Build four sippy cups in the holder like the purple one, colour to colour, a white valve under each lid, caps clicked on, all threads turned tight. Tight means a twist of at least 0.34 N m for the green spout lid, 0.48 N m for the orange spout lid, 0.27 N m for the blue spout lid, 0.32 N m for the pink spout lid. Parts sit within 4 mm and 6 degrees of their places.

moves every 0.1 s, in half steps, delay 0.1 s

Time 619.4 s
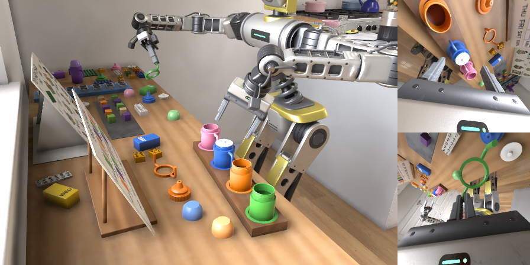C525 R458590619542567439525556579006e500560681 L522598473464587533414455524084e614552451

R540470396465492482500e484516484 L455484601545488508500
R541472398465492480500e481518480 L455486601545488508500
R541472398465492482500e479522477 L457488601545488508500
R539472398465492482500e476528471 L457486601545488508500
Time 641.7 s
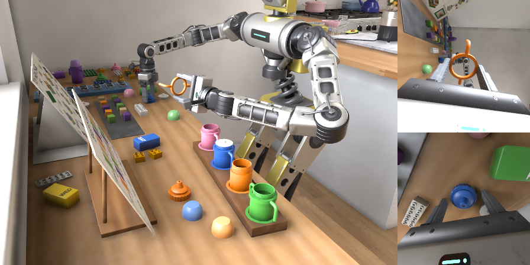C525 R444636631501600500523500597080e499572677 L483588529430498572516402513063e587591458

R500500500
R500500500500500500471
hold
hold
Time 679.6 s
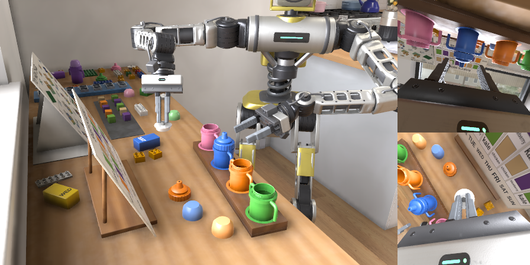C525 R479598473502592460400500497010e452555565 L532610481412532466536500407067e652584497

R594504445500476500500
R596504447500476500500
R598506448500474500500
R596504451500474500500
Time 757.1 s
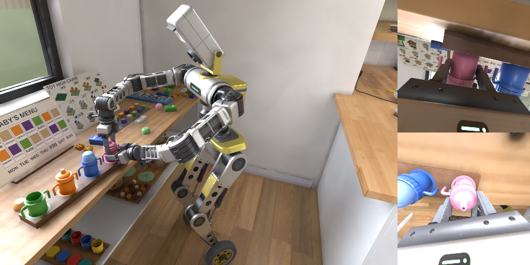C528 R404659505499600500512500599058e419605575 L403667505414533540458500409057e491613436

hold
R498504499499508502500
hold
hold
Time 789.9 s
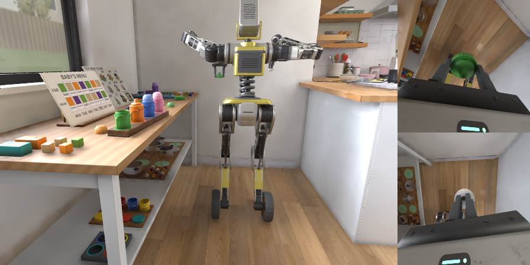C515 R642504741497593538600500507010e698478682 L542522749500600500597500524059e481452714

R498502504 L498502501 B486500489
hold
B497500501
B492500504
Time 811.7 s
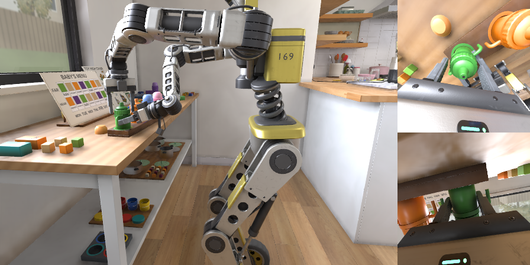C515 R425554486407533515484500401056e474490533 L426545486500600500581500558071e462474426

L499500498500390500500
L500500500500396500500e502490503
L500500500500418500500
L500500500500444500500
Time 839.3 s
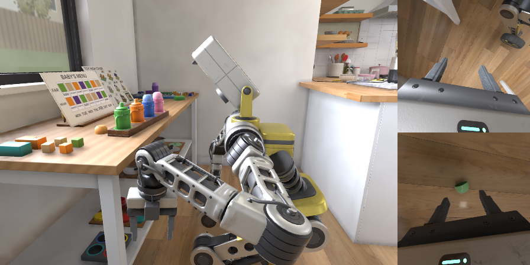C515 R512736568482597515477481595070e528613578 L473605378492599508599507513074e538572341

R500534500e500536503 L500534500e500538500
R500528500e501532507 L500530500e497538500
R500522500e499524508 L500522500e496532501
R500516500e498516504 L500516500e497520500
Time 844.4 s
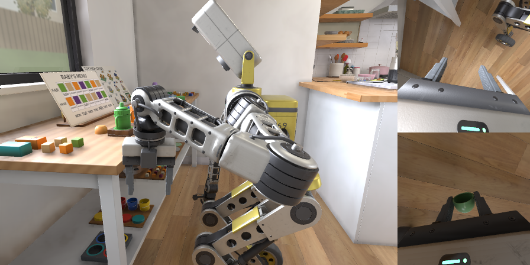C515 R508719570480597513465481592047e529595565 L473572378492599508599506513074e536543341

R502458499e500458503 L500458500e500460500
R500460500e500460500 L500460500e500460500
R498462501e500462497 L500462500e500460500
R500462500e502462496 L500462500e502460499
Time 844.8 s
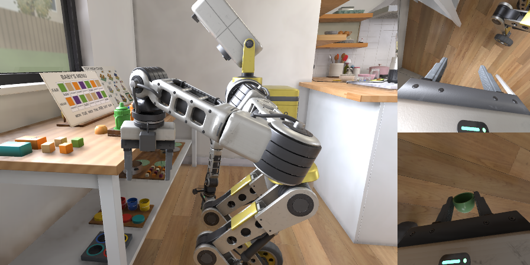C515 R508709570480597513465481592047e529584565 L473562378492599508599506513074e536532341

R500460500e500460500 L500460500e500458500
R500460500e500460500 L500460500e500460500
R500458500e500458503 L500458500e500460500
R500460500e500460500 L500460500e500460500
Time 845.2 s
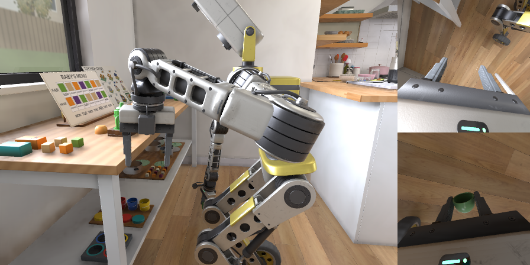C515 R508700570480597513465481592047e529575565 L473552378492599508599507513074e536523341

R500460500e500460500 L500460500e500460500
R500460500e500460500 L500460500e500460500
R500460500e500460500 L500460500e500460500
R500460500e500460500 L500460500e500460500
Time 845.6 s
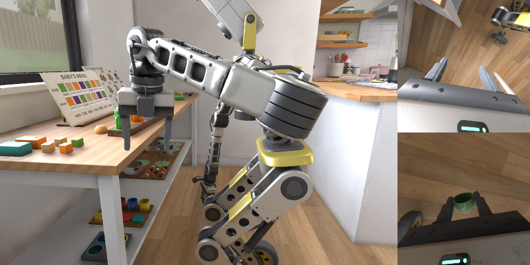C515 R508691570480597513465481592047e529566565 L473544378492599508599506513074e536514341

R500462500e500462497 L500462500e500460500
R500460500e500460500 L500460500e500460500
R500460500e500460500 L500460500e500460500
R498462501e500462497 L500460500e500460500
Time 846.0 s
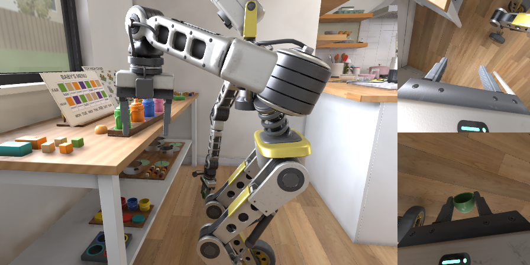C515 R508683570480597513465481592047e529559565 L473536378492599508599506513074e536507341

R500462500e500462497 L500462500e500462500
R502460499e500460500 L500462500e500460500
R500460500e500460500 L500462500e500460500
R500464500e501464494 L500464500e503462500
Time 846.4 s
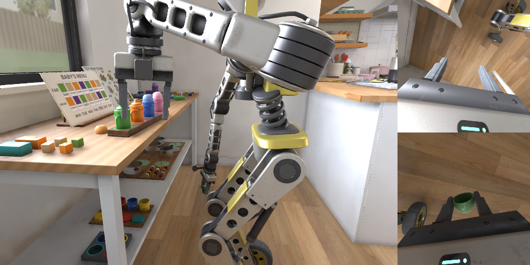C515 R508673570480597513465481592047e529548565 L473526378492599508599506513074e536496341

R500470500e503470485 L500468500e503462500
R500476500e505478484 L500476500e503468500
R500484500e502484493 L500484500e503480500
R502490499e500490500 L500490500e500490500
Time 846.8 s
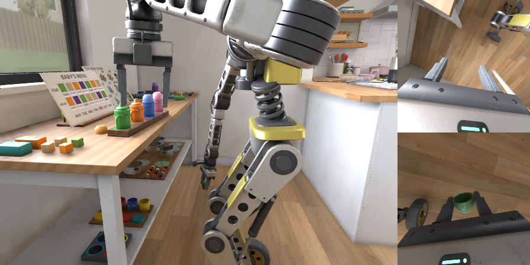C515 R508668570480597513465481592047e529543562 L473521378492599508599506513074e537489341

Re500496503
hold
hold
hold
R494476499 L483496521502508506496
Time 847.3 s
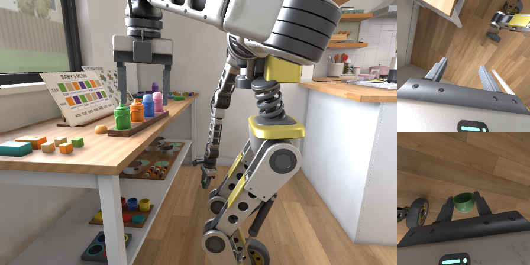C515 R508668570480597513465481592047e529543562 L473520378492599508599506513074e537489341

R492448499 L466492544505516509500
R490422500 L454488568505526514500
R489404496 L446486584509532518500
R489396496 L445486593510536520500
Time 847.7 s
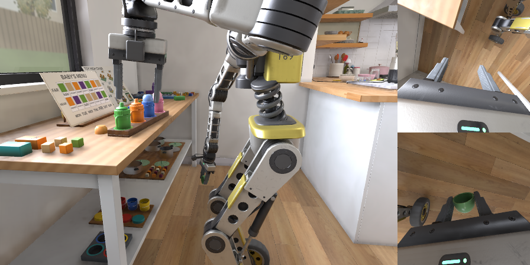C515 R506657570480597513465481592047e526533573 L466519387487598512599513502070e530485341

R488394497 L446486597510538523500
R488394497 L450486602511540524500
R486394495e529424551 L457486604511542524500
R485394497e541430544 L464486607511542524500e442464522
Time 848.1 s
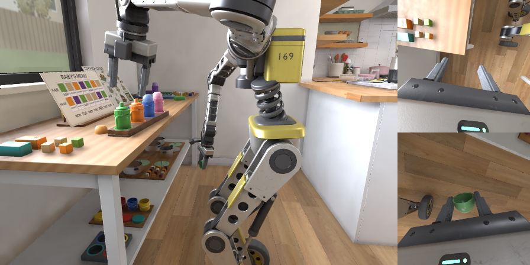C515 R504634569480597513465481592047e526514588 L455516408477594524592529476070e516476343

R485394497 L470486609512542526500
R484394495 L477486611512542526500
R484394495 L484490613514544525500
R482396493499502498500 L491490613512544526500
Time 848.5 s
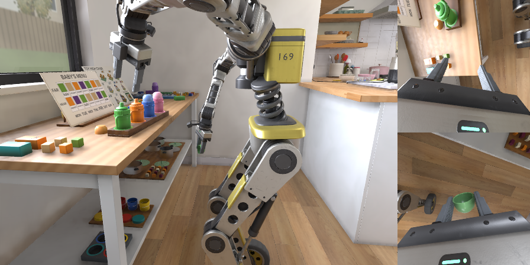C515 R501610568481597513465481592047e535498597 L448513432470587540574548452070e503469349

R483396491498506497500 L498492612512544526500e442480542
R480396487496508498500 L507492614511544524500
R478398484495512496500 L513492611511542524500
R476400478494516495500 L520494611512540526500
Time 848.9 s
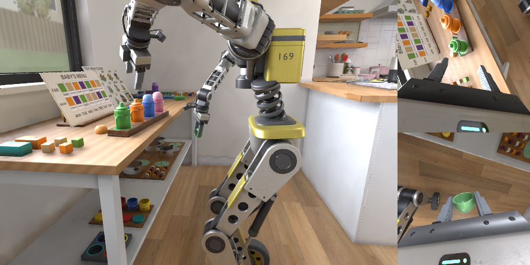C515 R498587566482598511468483593047e546487600 L448512457472577557544563437070e489465359

R474400472492520493500 L526496609511540524500e445496560
R472404466489526493500 L532498604512540521500e449498562
R468410459487532490500 L535500594510536520500e455502560
R463418445482540486500 L531498572508526517500e467502548
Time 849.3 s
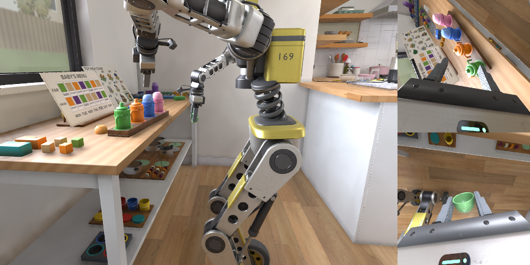C515 R492563558490599506485492599047e547483600 L455511484480566572508574434070e475464375

R460428438478548484500 L522498548506518511500e478504534
R457438432478552484500 L511498524504510505500e491500517
R459446431478552484500e429488489
R459452431477552483500e435486487
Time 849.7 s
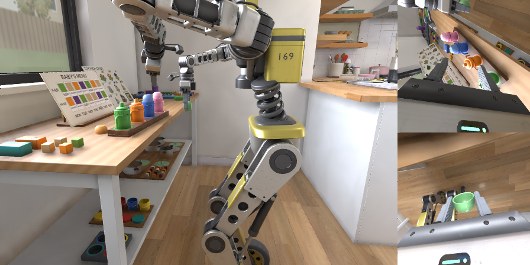C515 R483547544501600492521507597047e532482598 L459511493485563576495577436070e472464380

R459454431477552483500e444490483
R459456431478552484500e449492484
R459456431476552486500e457490483
R457458432476552486500
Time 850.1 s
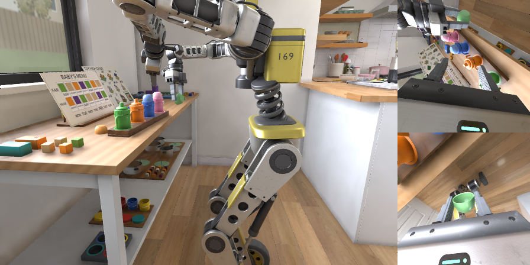C515 R475538531507597476555517582047e522480595 L458511493484563576496577436070e472464380

R459460433478552484500
R457460432477552483500
R456460433475552484500 L500500500
R457462435478552484500
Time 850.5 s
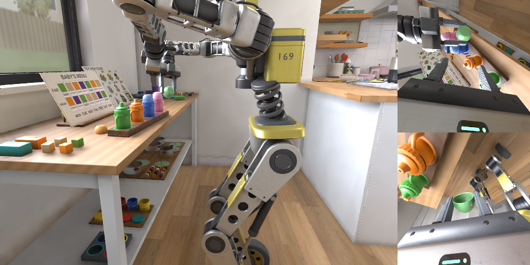C515 R466529516505590457584519551047e513479591 L458511493484563576496577436070e472464380

R461464439479548486500
R468470452484536489500
R478480469489524493500
R488490484495514496500
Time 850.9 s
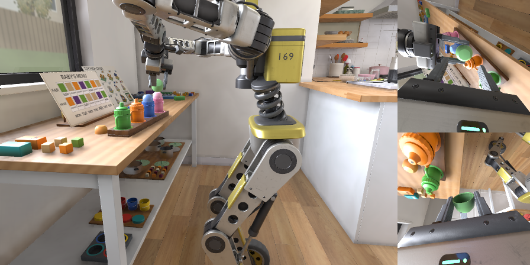C515 R457521502496582443598514514047e507478587 L458511493484563576496577436070e472464380

hold
hold
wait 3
R501502502
hold
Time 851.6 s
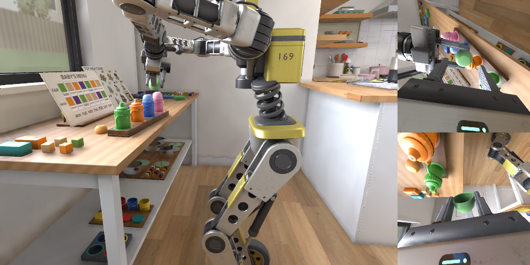C515 R456520501495581442599513510047e506478587 L458511493484563576496577436070e472464380

hold
hold
L495514514501496504500
L494526528502494506500
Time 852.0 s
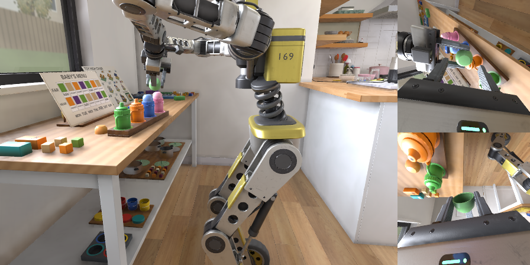C515 R456520501495581442599513510047e506478587 L458511493484562576495577436070e472464380

L493528533502496503500
L493524530501496502500
L494520525
L494516522
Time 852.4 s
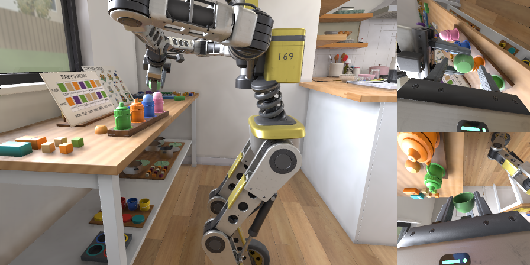C515 R456520501495581442599513510047e506478587 L457517500480561576496577437070e468469386

L495510514
hold
R500500500
L500500497500500500474
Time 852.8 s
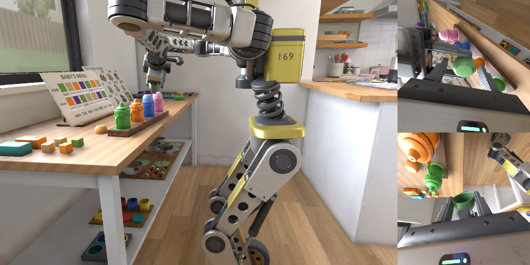C515 R456520501495581442599513510047e506478587 L456519502480561576496577437070e466471389

hold
L500500500
hold
R500500500500500500523
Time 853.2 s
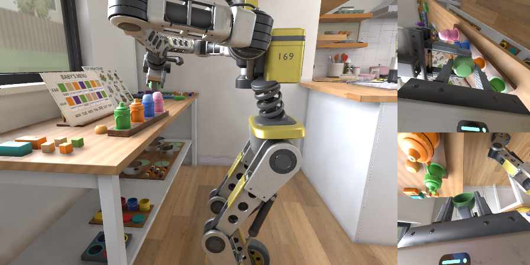C515 R456520501495581442599513510047e506478587 L456519502480561576496577437048e466471389

hold
hold
hold
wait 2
R501480514 L504486482
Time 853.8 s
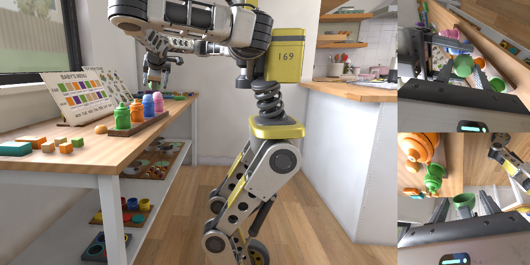C515 R456520501495581442599513510071e506478587 L456519502480561576496577437047e466471389

R502460529e519482511 L503476465494498499500
R503456530e523480513 L479486463477494493500
R502466526 L450504471459488483500
R501482517 L436518476451486479500
